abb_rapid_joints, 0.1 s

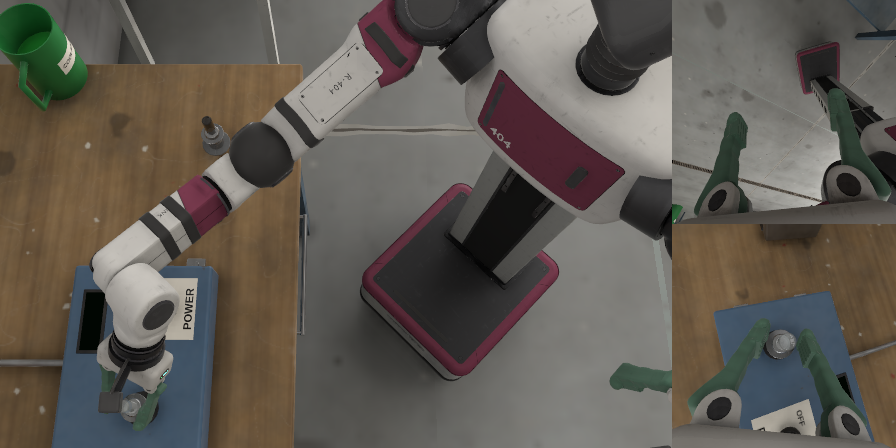R joints 59 20 39 -148 60 -21, 708 -167 128, 61 21 -77, 32 -95 0, 36. L joints 14 135 117 -43 84 -157, 271 287 368, 0 0 -100, 0 -100 0, 100. Torso joints 838. Camera 516 65 1050, -21 -23 -95, -71 70 -1
T_ROB_R: MoveAbsJ [58.6,19.7,39.3,-147.8,60.1,-20.9], vmax, fine, tool0;
T_ROB_R: g_MoveTo 35.5;
T_ROB_L: MoveAbsJ [14.3,135.0,117.1,-43.2,83.9,-156.9], vmax, fine, tool0;
T_ROB_L: g_MoveTo 100.0;
Set_torso [838.4];

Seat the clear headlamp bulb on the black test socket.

T_ROB_R: MoveAbsJ [56.6,20.7,46.4,-148.2,64.9,-18.4], vmax, fine, tool0;
T_ROB_R: g_MoveTo 69.4;
T_ROB_L: MoveAbsJ [14.3,135.1,117.2,-43.2,83.8,-156.9], vmax, fine, tool0;
